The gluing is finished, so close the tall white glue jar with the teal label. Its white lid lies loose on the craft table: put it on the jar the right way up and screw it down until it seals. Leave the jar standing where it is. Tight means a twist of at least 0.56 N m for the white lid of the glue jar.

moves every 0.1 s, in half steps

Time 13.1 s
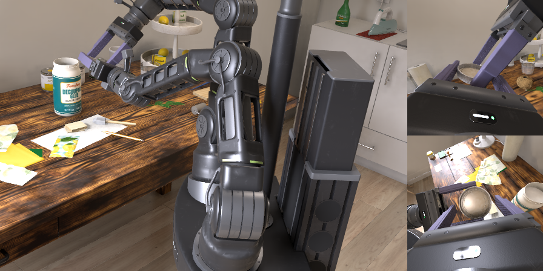C527 R435624610442571460444500583108e530569573 L432624612443500582575542551087e528584508

R533460518e516502508 L503498498502502499500
R525468514e533506523 L502498499502500496500
R521472512e542510534 L502498499
R523474511e545514539 L503498498502500499500
R523474511e547520542 L502500499503500498500
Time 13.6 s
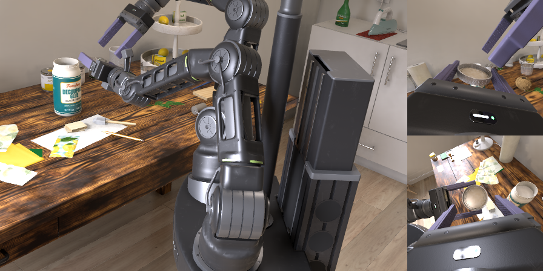C527 R442615614442571460444500583108e539571579 L432624612443500582576540552087e528584508

R516478508e538520539 L502498499513500481500
R509484506e524516530 L502498499528500460500
R504488499e515512521 L499498496541500441500
R503490498e513510518 L499498496551502427500
R502490499e512508516 L500498497555502419500
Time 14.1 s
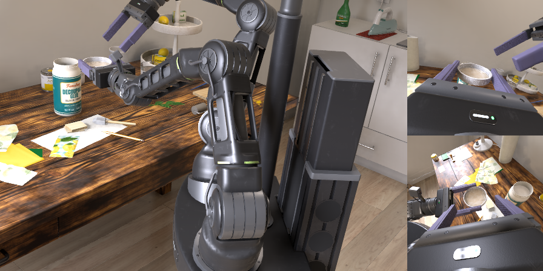C527 R445611616442571460444500583108e546575587 L432624612443500582582487556087e521581502

R503490500e510510517 L502498499555502419500
R504490499e512512521 L502498499556502420500
R503490498e513514522 L502498499556500420500
R502490499502500499500e513516525 L502498499555500419500
R503490500e514520530 L500498497555502419500
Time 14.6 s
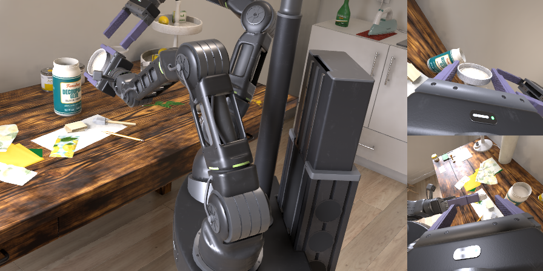C527 R445609617442571460444500583108e550579593 L432624612443500582538411527087e509580494

Re514520530 L500498497556502420500
R502494499e511518526 L500498497556500420500
Re507512517 L502498499556500420500
L502500499558500419500
L500498497558500419500e463514480
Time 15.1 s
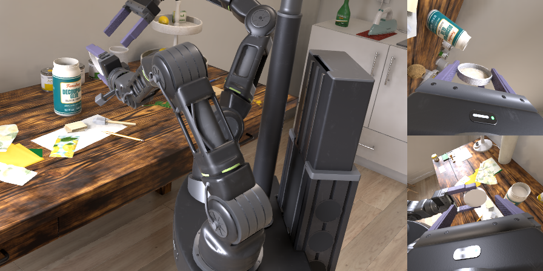C527 R445608617442571460444500583108e552582599 L432624612443500582463411474087e498582487

L500498497555502419500
L502500499555502422500
L499498498554500424500
R497504495 L502498499543500437500e471518487
R490514490 L502498499530500456500
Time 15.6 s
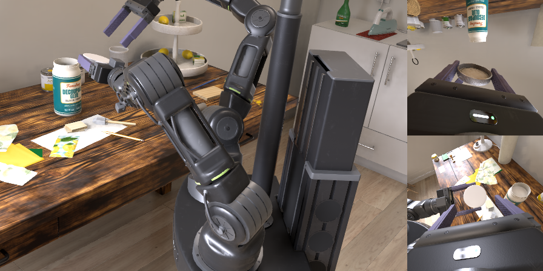C527 R445608617442571460444500583108e552583599 L432624612443500582420479444087e488587481

R475532479 L502498499517500476500
R457552467
R452560463
R456556465
R471538477
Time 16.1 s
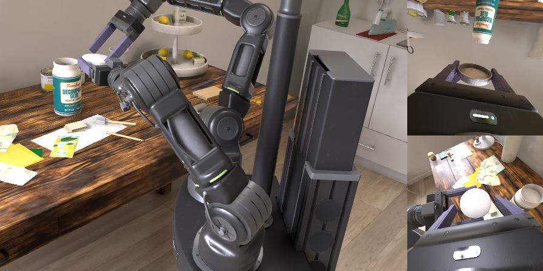C527 R434622609443571460443500582108e549581599 L432624612443501582418492443087e486588481

R487516489
R497502495 L503498498
hold
hold
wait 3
R504498499
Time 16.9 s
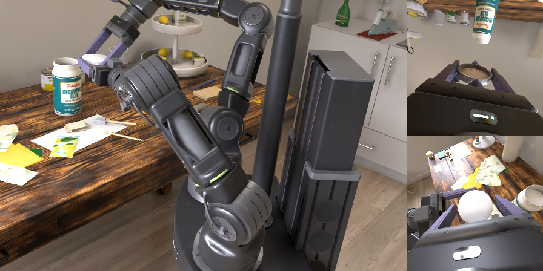C527 R432624608442571460444500583108e548581599 L432624612443501582418492443087e486588481

hold
hold
hold
R500498497500500500462
hold
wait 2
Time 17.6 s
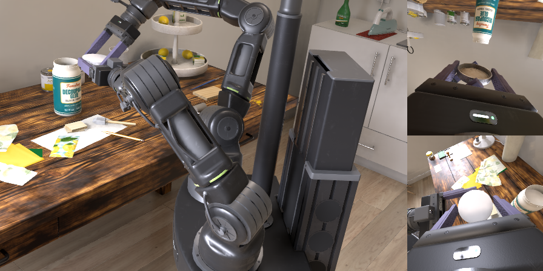C527 R432624608442571460444500583094e548581599 L432624612443501582418492443087e486588481

hold
hold
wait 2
L502498499502500499523
hold
hold
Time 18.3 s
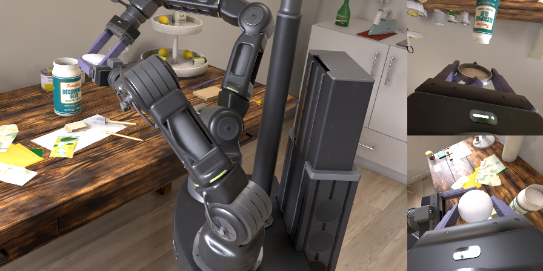C527 R432624608443572461444500583087e548581599 L432624612443500582418492443087e486588481

hold
hold
hold
hold
hold
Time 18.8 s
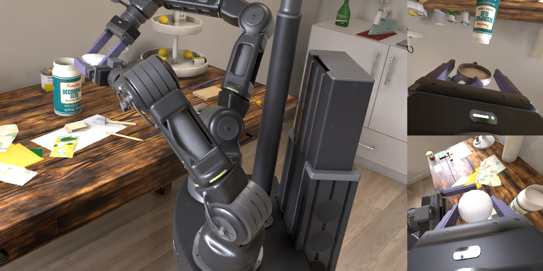C527 R432624608442571460444500583087e548581599 L432624612443500582418493443110e486588481

L507498490
L521498470
L536498447500500503500
R502498499 L548498429
R496500505 L547500432496500505500
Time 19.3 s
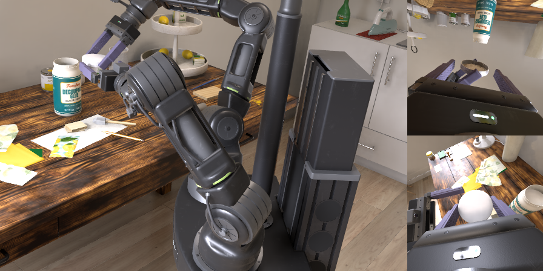C527 R432624608442571460443500582087e548581599 L439624602443500582418491443110e490583472

R484502522503502500500 L525506463487500517500e526480481
R466506542502504499500 L501512494478500531500e513492511
R449514563500506497500 L486518515468502545500e504502529
R437516574503508498500 L479522522464502553500e501508539
R441512572504510499500 L479522522464502550500e501508539
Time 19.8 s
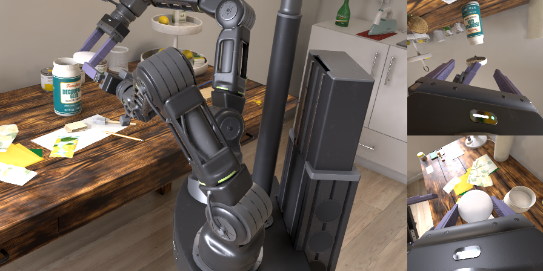C527 R421627621443573463446501584087e528577596 L439628600444500583427453451110e493581475

R444506567504510499500e353490443 L482520520467502546500
R447506563504508499500e361516464 L486518518470502544500
R449514559504506499500e397536504 L486518518472500540500
R454512555503506500500e441542537 L486514518472500540500
R460510553502506499500e470542554 L488514518472502540500
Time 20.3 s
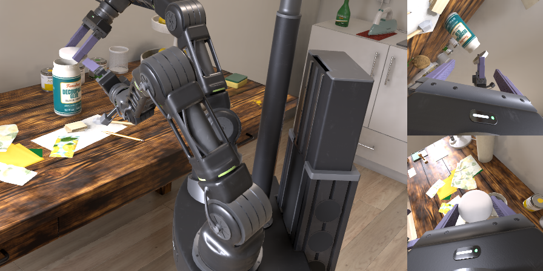C527 R406630638442575469451499587087e497582592 L434634606445502583455415472110e494583484

R463506548502506499500e482542557 L486516518471502543500
R466504542503506500500e488544555 L484518519470500544500
R478500531e496534542 L484520522466500549500
R492496516e500518524 L480522524462502554500
R498496504501502502500 L479524525459502556500
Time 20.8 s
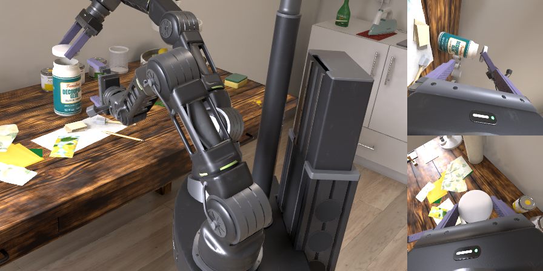C527 R398632648442576472454498589087e494591605 L429640613445503583499400503110e496587495

L479526525459502559500
L479524525459502559500
L477524526460500558500
L477524526460500558500e525532556
L479524525459500559500e528536556
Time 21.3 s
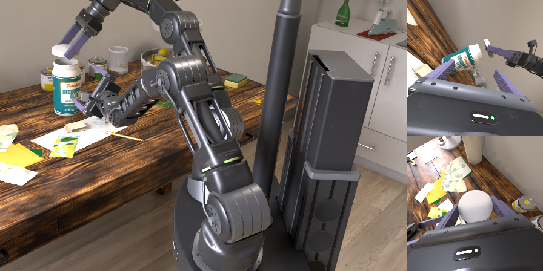C527 R398632649441576472455498589087e494591605 L422647621444504583552424539110e501594509

L479524525459500559500e526540553
L479524525459502556500e522544551
L479522525461502555500
L480522524461500555500
L484518519468500545500
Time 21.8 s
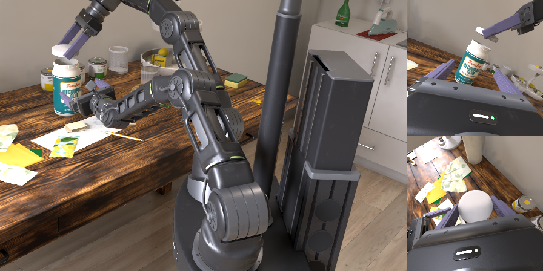C527 R398632649441576472455498589087e494591605 L415654628443506582580482557110e507606522

L489512513480500531500
L493506505490500517500
hold
hold
R503516498499500498500 L496498505
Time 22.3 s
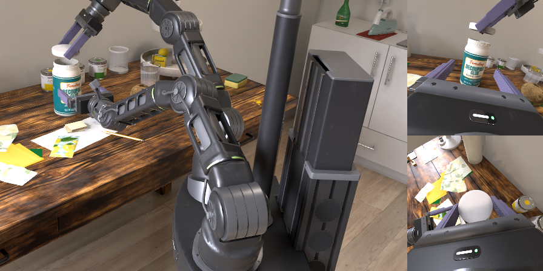C527 R398632649441576472455498589087e494591605 L414656630442505582582500558110e508611525

R503534498497500500500 L489500515
R503542498497500500500 L478502531500498500500
R503538498 L469500542
R502526499 L464500550
R503512498 L464500550502498499500
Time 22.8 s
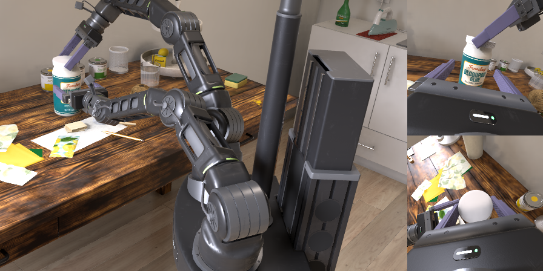C527 R398642648442576471455500589087e494591605 L406657641442505581581500558110e500624527

L470500541
L479500530
L490500514
L500498503500500500460
hold
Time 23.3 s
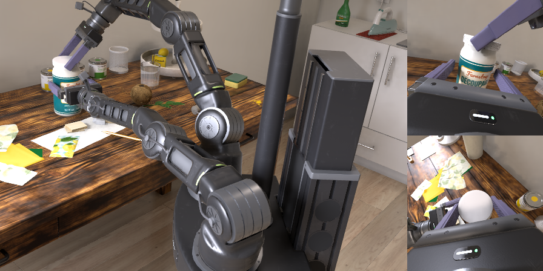C527 R398642648442576471455500589087e495591605 L401657648441506581581500559110e492643526

hold
hold
hold
hold
R502504499500502500500
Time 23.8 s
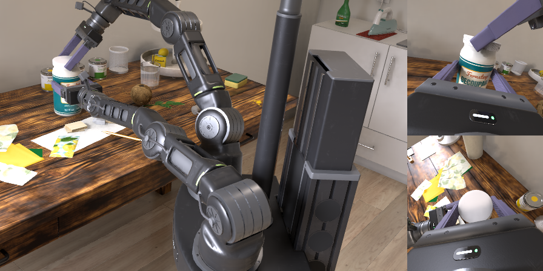C527 R398642648442576471455500589087e495591605 L401657648441506581581500559090e492643526

R503504500500510500500
R503504500500522500500
R501504502500540500500
R502504503500554500500
R502506503499564498500 L503498498
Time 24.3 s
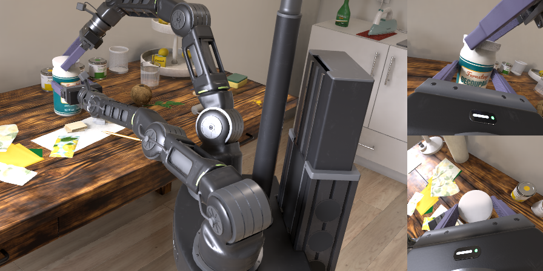C527 R398642649436576488482500598087e503582598 L401657648441505581581500559090e492644526

R503506505500566497500
R503506505500564497500
R505506504499560498500
R504506502499558498500
R504508502499558498500 L502498496
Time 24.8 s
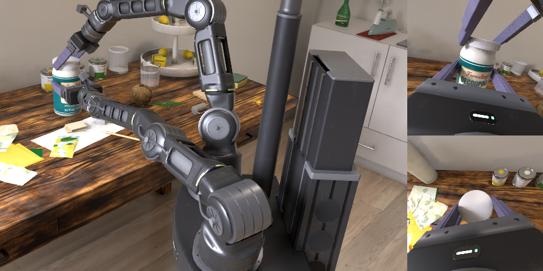C527 R398642650441576527541500591087e511576591 L401657648441505581581500559090e492644526

R504508502499560498500
R504508502499566498500
R504506502499568498500 L503498498500500500500
R506506501500568500500
R506506501500568500500
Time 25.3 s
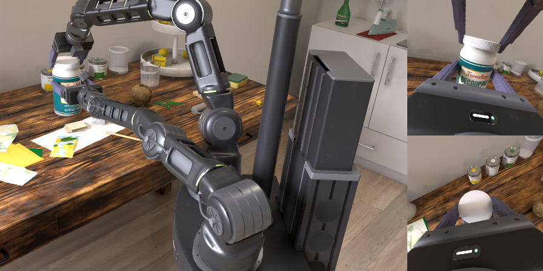C527 R399642651467576556586500550087e500577585 L401657648441505581581500559090e492643526

R506506501500568500500
R506506501500564500500
R504506499500552500500
R503506498500536500500
R502506499500518500500
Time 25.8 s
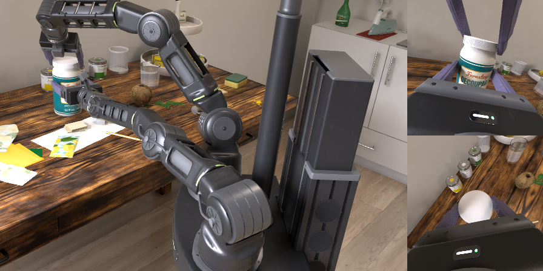C527 R400642652500576565600500500087e480587579 L401657648441505581581500559090e492643526

hold
hold
R500506497500500500515
hold
hold
hold
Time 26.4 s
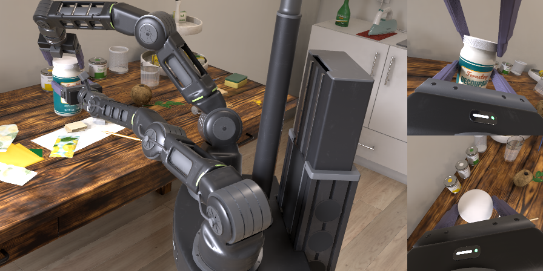C527 R400643651501576565600500499096e479588579 L401657648441505581581500559090e492643526

R503496500
L502498496
hold
R500496497500488500500
R500496497500472500500
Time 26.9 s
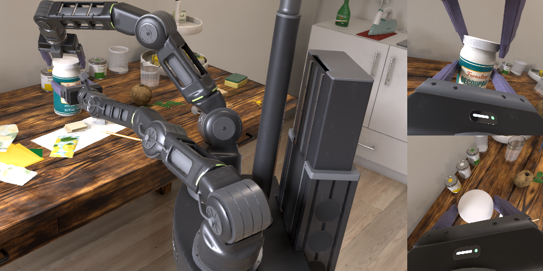C527 R400643652499576565600499502102e481587579 L401657648441505581581500559090e492643526

R499496498498446501500
R498498497498422501500 L503498498
R498496494500414500500
R497498492500416500500
R498498494498424501500
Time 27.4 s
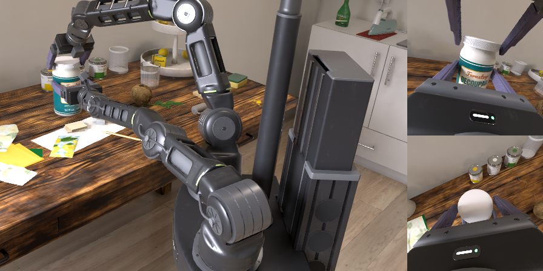C527 R399643651459577550576499565102e505576588 L401657648441505581581500559090e492643526

R499496496498434501500
R499496496498440501500 L502498496
R502496496498442501500
R502494496498440501500
R501494494500438500500
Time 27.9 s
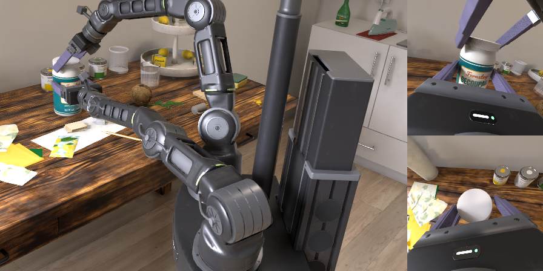C527 R399643650438577517527500596102e511577592 L401657648441505581581500559090e492643526

R501496494498436501500e470526534
R500496493498428501500
R502496496498420501500
R503496493498434501500
R507500495498460501468
